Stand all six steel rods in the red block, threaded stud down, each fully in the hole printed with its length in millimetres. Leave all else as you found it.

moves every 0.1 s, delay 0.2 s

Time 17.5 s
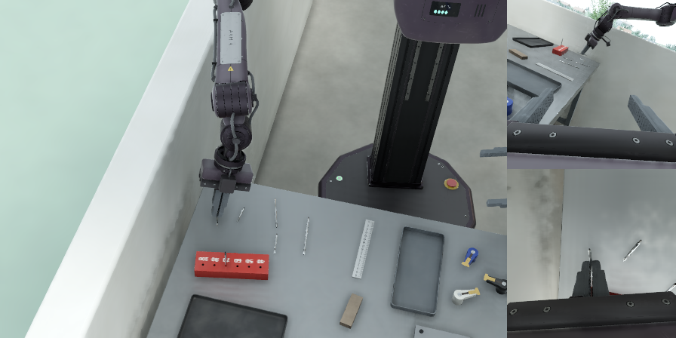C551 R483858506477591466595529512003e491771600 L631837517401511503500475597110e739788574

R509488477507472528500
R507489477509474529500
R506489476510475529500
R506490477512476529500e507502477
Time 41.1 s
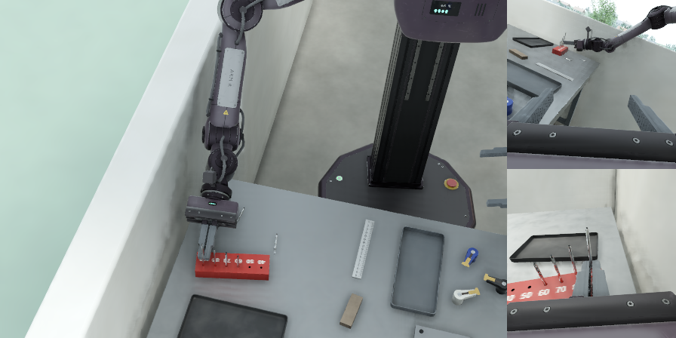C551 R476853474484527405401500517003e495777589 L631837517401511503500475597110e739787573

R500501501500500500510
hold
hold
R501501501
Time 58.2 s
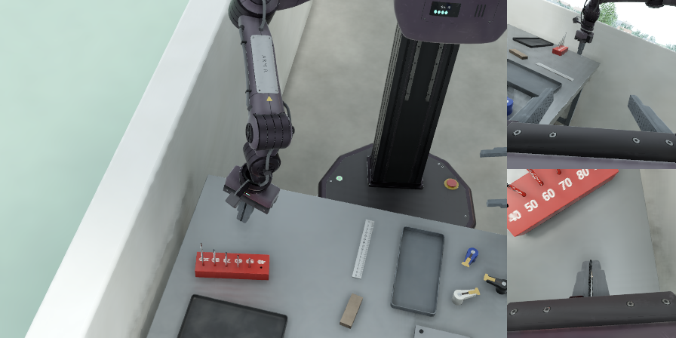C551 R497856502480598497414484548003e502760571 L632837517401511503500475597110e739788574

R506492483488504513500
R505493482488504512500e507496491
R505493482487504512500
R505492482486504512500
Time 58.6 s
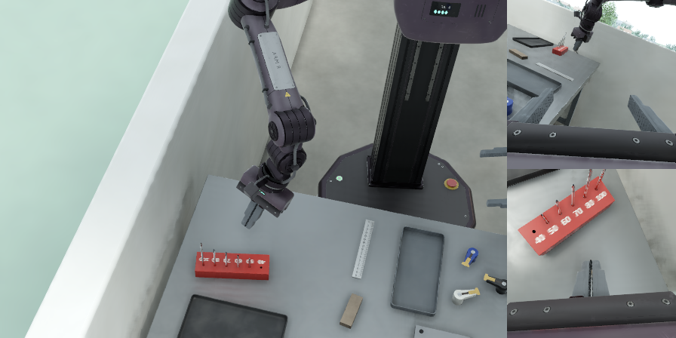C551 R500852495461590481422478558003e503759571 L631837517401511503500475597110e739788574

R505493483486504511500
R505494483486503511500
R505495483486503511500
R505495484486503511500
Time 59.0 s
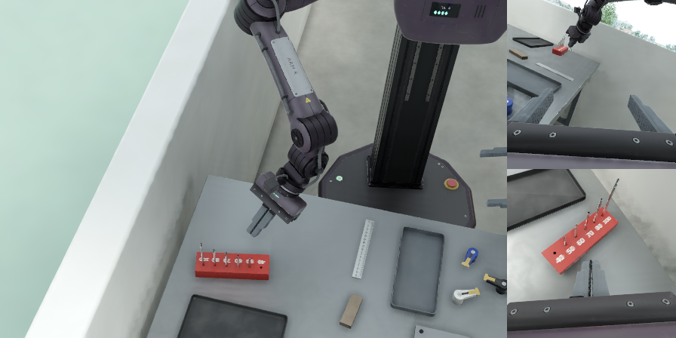C551 R502849487446577466429480568003e506759566 L631837517401511503500475597110e740788574

R505495484486503511500
R505497486485502511500
R504498487485501511500
R503499489485501510500
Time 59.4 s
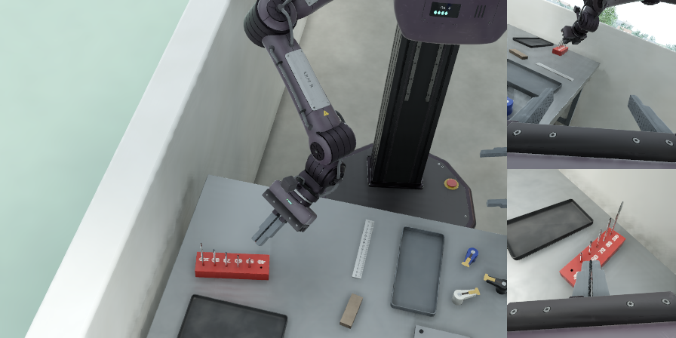C551 R505846479433558454435485575003e512762560 L631837517401511503500475597110e740788574

R503500490485501510500
R503502492485500510500
R503503494486500509500
R501507498491500506500
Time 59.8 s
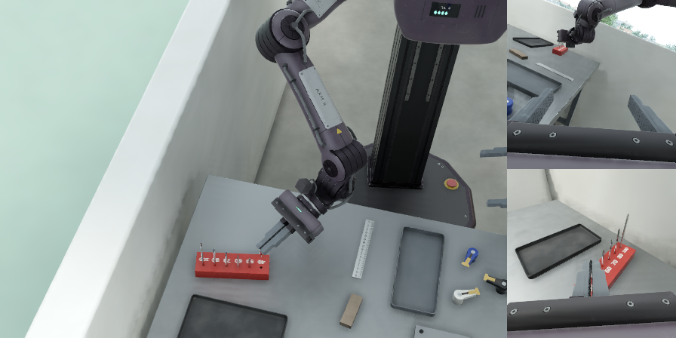C551 R506846474425536444438494579003e518768555 L631837517401511503500475597110e740788574

R500511500
R500508501499500500500
hold
hold
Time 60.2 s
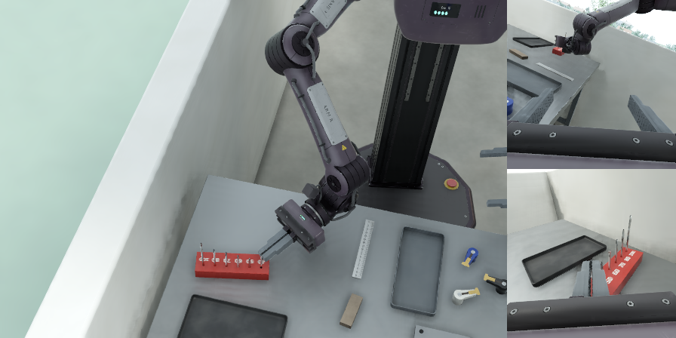C551 R507848472423521440439500579003e523774552 L632837517401511503500475597110e740788574

hold
R500501501
R499503502
R500504502
R500505501
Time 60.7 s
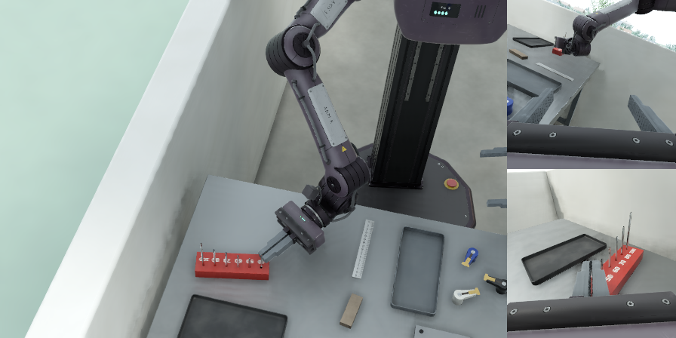C551 R507849472423521440439500579003e523775552 L632837517401511503500475597110e740788574

R500506501
R500507501
R501508501
R500509501
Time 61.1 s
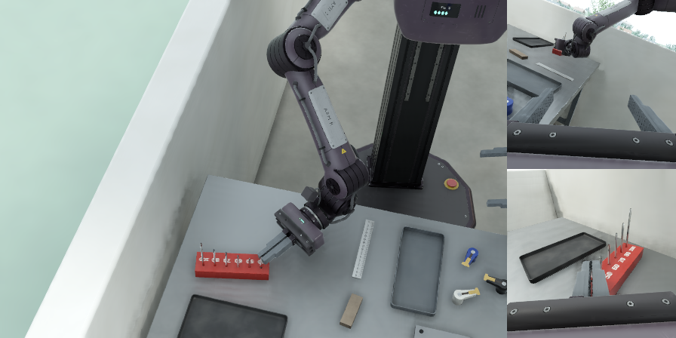C551 R507851472423521440439500579003e524776552 L632837517401511503500475597110e740788574

R500509501
R500507501
R500504501
hold
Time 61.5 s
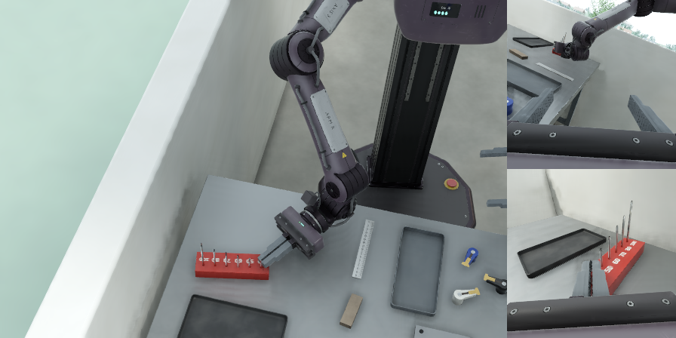C551 R507855472423521440439500579003e525777551 L632837517401511503500475597110e740788574

hold
hold
hold
R500501501500500500510
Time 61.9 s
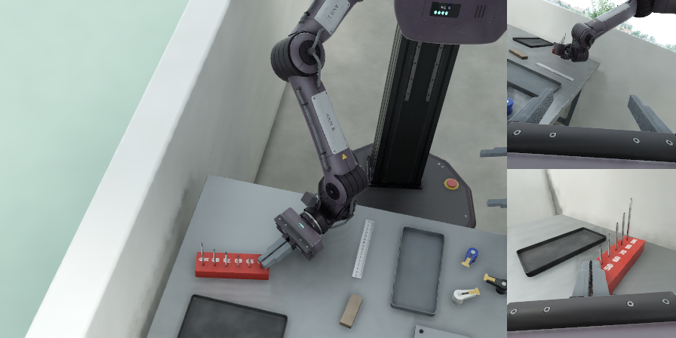C551 R507855472423521440439500579003e526778551 L632837517401511503500475597110e740788574

hold
hold
hold
hold
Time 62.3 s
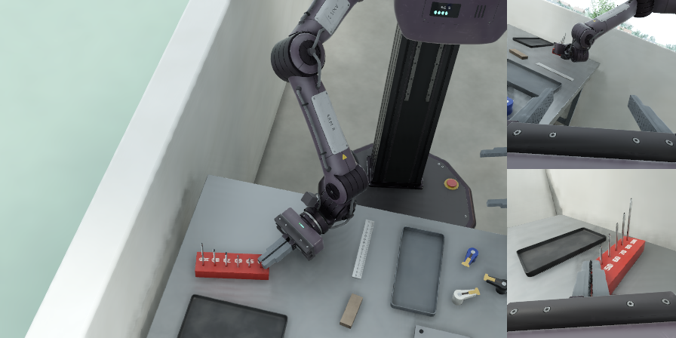C551 R507855472423521440439500579003e526778551 L632837517401511503500475597110e740788574

R500500501
hold
hold
R505498505
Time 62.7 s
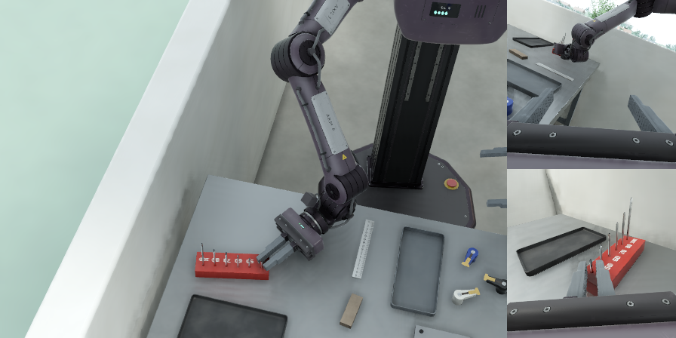C551 R507856472423521440439500579013e526778551 L632837517401511503500475597110e740788574

R511494509501500499500
R515485512505500494500e489489506
R517475513508500488540e480481512
R519465513509500485540e477479516
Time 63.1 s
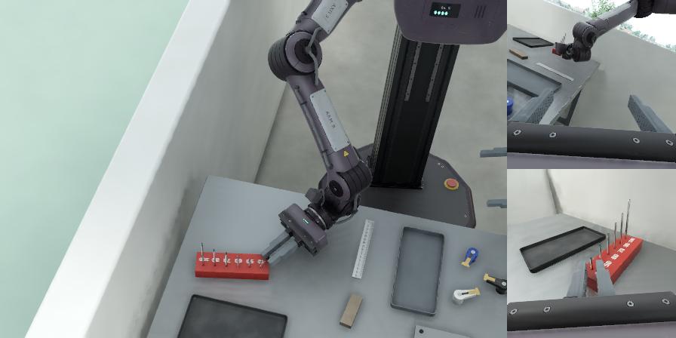C551 R510854475423524441439500579013e524778552 L632838517401511503500475597110e740788574

R518460513510500485540
R516463511510500487540e488476508
R513471510509501488540e498463499
R511483509509501487540e500462499
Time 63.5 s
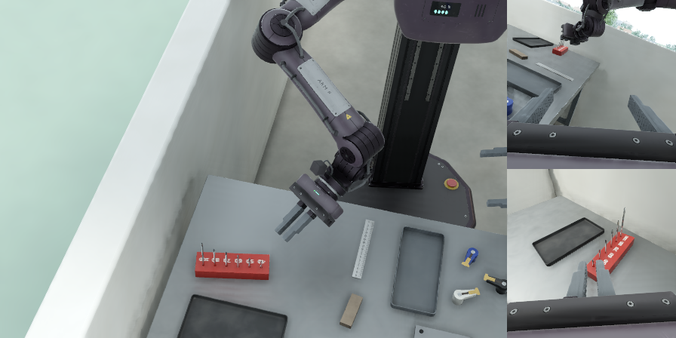C551 R518838480431548445438501578018e515769558 L632837517401511503500475597110e739788574

R510497509510501486540e498474504
R506504507508501489500e498489503
R502503503504500495500e499497501
hold
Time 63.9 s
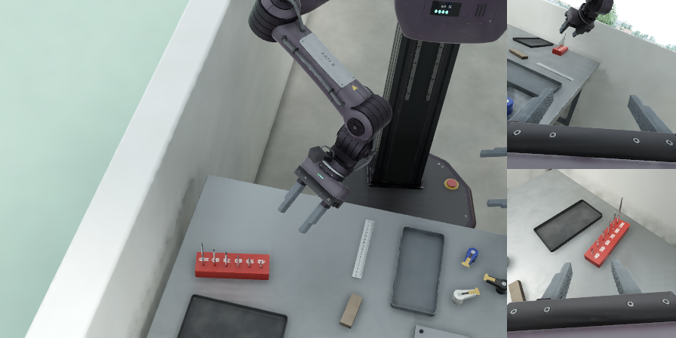C551 R522833484441567454439500579064e513756559 L632838517401511503500475597110e739788574

hold
hold
hold
hold
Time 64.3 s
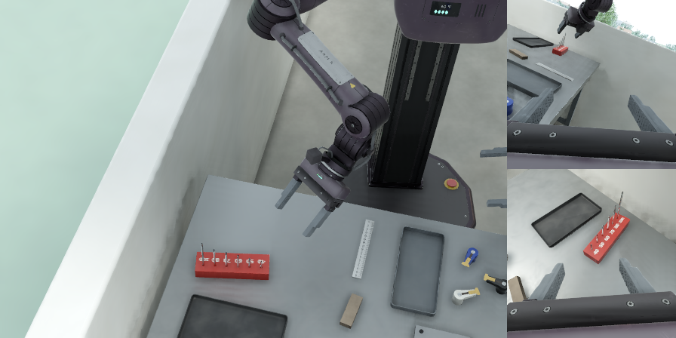C551 R523833484443569456439500579080e513755560 L632837517401511503500475597110e739788574

hold
hold
hold
hold
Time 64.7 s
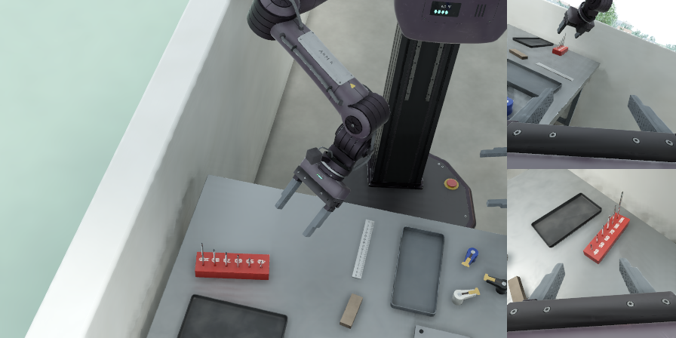C551 R523833484443569456439500579080e513755560 L632837517401511503500475597110e739788574

hold
hold
hold
hold
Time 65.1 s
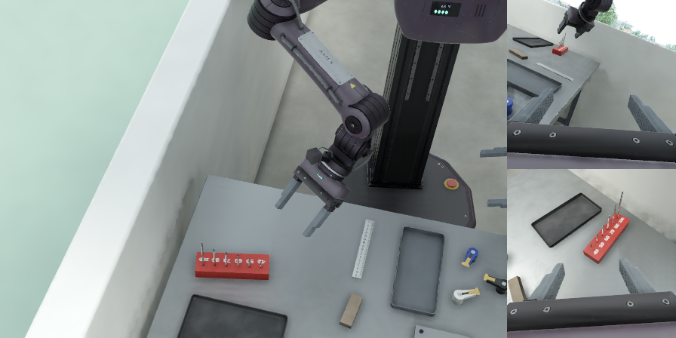C551 R523833484443569456439500579080e513755560 L632837517401511503500475597110e739788574

done
